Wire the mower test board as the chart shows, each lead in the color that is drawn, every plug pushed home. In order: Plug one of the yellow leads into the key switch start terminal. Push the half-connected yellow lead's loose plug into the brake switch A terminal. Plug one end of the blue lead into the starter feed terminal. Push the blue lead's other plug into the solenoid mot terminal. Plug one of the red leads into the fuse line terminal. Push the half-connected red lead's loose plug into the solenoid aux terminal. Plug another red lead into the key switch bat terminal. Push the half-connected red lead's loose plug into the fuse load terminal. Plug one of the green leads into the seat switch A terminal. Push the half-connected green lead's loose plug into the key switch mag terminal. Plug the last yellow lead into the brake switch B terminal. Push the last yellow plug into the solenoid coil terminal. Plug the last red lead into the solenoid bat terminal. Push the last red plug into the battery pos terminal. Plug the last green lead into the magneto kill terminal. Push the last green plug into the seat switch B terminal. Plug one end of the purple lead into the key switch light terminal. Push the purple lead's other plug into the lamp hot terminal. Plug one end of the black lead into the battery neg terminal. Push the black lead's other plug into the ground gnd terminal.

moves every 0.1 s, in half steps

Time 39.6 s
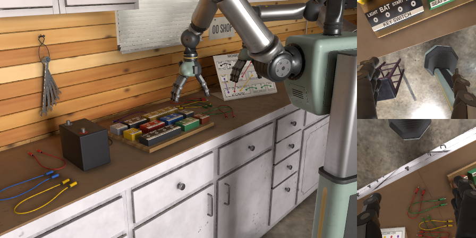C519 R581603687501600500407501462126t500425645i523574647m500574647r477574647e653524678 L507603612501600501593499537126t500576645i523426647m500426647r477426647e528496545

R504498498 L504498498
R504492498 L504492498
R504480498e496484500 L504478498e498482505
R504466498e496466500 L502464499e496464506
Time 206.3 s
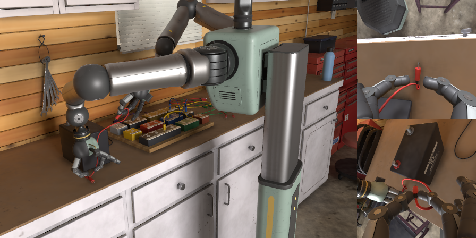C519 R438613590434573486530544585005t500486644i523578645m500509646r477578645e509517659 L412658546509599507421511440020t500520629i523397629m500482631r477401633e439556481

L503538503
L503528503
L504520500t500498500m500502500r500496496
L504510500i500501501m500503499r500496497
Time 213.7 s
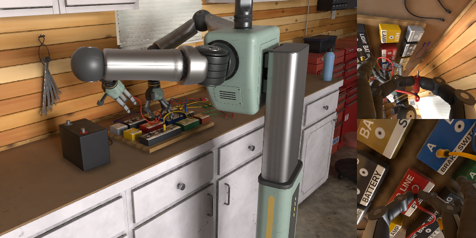C519 R467644665503600500599497489005t500486644i523578645m500509646r477578645e526533687 L428607623501564577419456538005t500513628i523422645m500491630r477422645e434546493

hold
hold
R504506498t500519491m500471483
R504502498t500508497m500487494
R504498498t500499500m500499500
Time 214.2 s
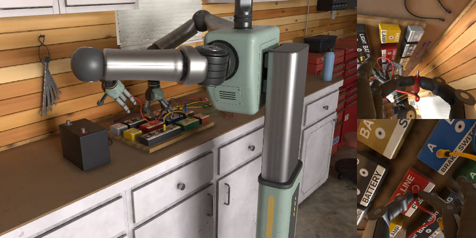C519 R467644665503600500599497489006t500486644i523578645m500510646r477578645e526533687 L428607623501564577419456538005t500513628i523422645m500491630r477422645e434546493

R504496500m500501500
R505494502
R505490507t500500499
R503480514t500498500i500502499m500502500r500502499
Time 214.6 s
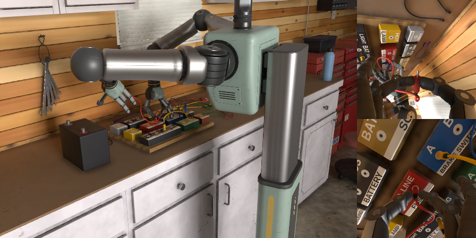C519 R467643666503600500599497489009t500484644i523578645m500511646r477578645e527533687 L428607623501564577419456537005t500513628i523422645m500491630r477422645e434546493

R505470522t500493500i500507497m500507500r500507497e515494509
R505454528499498503500t500494501i500513493m500508501r500515492e523494514
R503440533497494503500i500514492r500516490
R495424526495484509500i500513491m500504500r500515490
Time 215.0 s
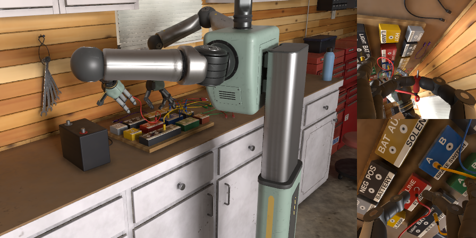C519 R467632673501600498600499493021t500479645i523590638m500518647r477592637e532530690 L428607624501564577419456538005t500513628i523422645m500491630r477422645e434546493

R486410512491472515500i500512491m500502500r500511492
R475400497486458523500i500512491r500507494
R463398483484448530500i500510492r500504497
R454406471485442537500
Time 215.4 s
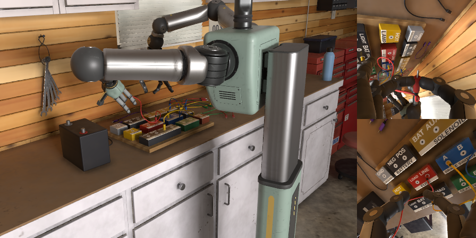C519 R460611671484598485595519525023t500479645i523603629m500519647r477602630e543522693 L428607623501564577419456538005t500513628i523422645m500491630r477422645e434546493

R447414461486440540500i500501499
R444426452490442543500i500499501
R439434445494444548500e513500505
R436446440497446551500
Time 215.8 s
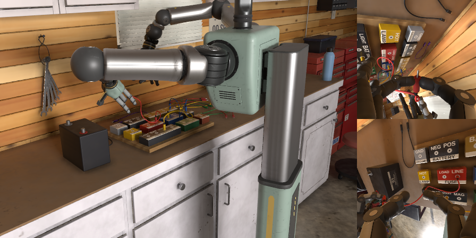C519 R446595660463587467564549559023t500478645i523603629m500519647r477602630e549520694 L428607624501564577419456538005t500513628i523422645m500491630r477422645e434546493

R434456434498448553500
R431472427500452554500
R435486425504458552500
R447500429503466544500
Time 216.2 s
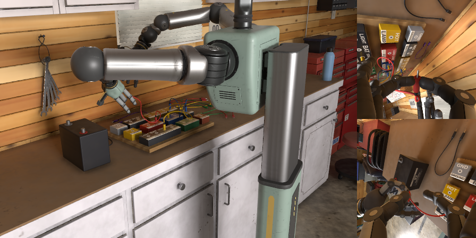C519 R432589646448572454522563574023t500478645i523603629m500519647r477602630e545525695 L428607624501564577419456538005t500513628i523422645m500491630r477422645e434546493

R463510435503476533500
R481514454503486523500
R497514471501494513500
R505510485
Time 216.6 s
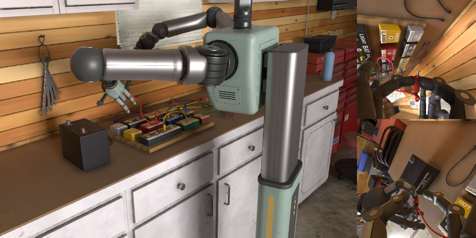C519 R427592635443563448501564577023t500478645i523603629m500519647r477602630e542530695 L428607623501564577419456538005t500513628i523422645m500491630r477422645e434546493

hold
L502498499
hold
R502500499
R504504494
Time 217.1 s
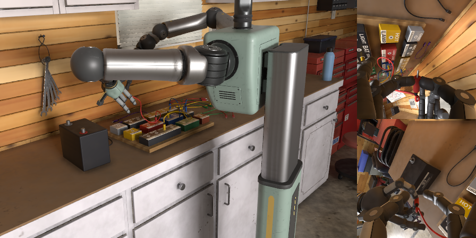C519 R427593635442563448501564577023t500478645i523603629m500519647r477602630e541531695 L428607623501564577419456538005t500513628i523422645m500491630r477422645e434546493

R506510489
R510518483498500501500e493506499
R514526477
R517530472
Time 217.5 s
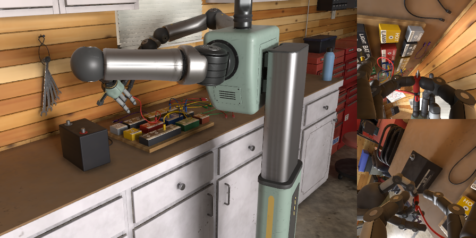C519 R429597630442562447501565576023t500478645i523603629m500519647r477602630e541532695 L428607623501564577419456538005t500513628i523422645m500491630r477422645e434546493

R517530472500498500500
R516522476
R517518482t500501500m500498500
R513510488m500497499
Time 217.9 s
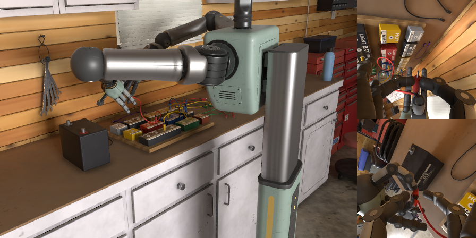C519 R431602626443562447500565576023t500479645i523603629m500519647r477602630e540535696 L428607623501564577419456538005t500513628i523422645m500491630r477422645e434546493

R509506494t500507498i500497503m500490497r500498501
R506502498t500502500i500501500m500499500r500500499
Rt500504499i500499501m500494499r500499500
Rt500499501i500501499m500503502r500502498
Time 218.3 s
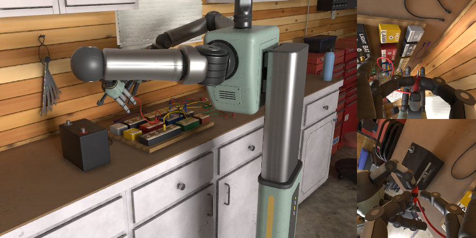C519 R432603625443562447500565576014t500482644i523602630m500514645r477601630e540535696 L428607623501564577419456538005t500513628i523422645m500491630r477422645e434546493

Rt500502501m500498501
Rt500503501m500498501
Rt500504500m500496500
Rt500505500m500495500
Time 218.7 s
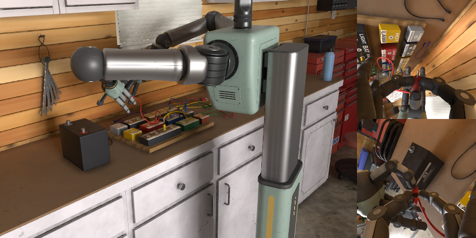C519 R432603625443562447500565576010t500484645i523601631m500512647r477602629e540535696 L428607623501564577419456538005t500513628i523422645m500491630r477422645e434546493

Rt500499500m500495500
Rt500504498m500494497
Rt500514494i500499501m500480490r500498502
Rt500523488i500496503m500470481r500496503
